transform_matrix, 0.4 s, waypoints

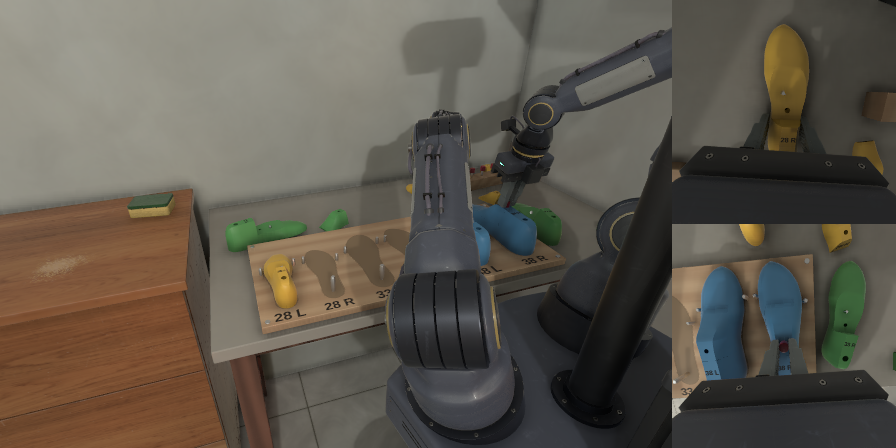R 345 -235 104, 22 -3 -98, -17 -99 0, 13. L 584 -230 19, 20 -12 -97, -8 -99 11, 41. Base. Camera -195 458 499, 79 -38 -49, -45 -89 -3
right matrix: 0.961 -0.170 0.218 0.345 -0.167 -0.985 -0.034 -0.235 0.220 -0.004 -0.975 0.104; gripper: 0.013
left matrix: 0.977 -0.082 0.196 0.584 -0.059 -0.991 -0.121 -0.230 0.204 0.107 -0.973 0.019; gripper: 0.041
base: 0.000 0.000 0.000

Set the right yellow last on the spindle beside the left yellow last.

right matrix: 0.963 -0.170 0.209 0.344 -0.167 -0.985 -0.030 -0.235 0.211 -0.006 -0.977 0.105; gripper: 0.025
left matrix: 0.977 -0.082 0.194 0.585 -0.059 -0.991 -0.120 -0.230 0.203 0.106 -0.974 0.019; gripper: 0.032
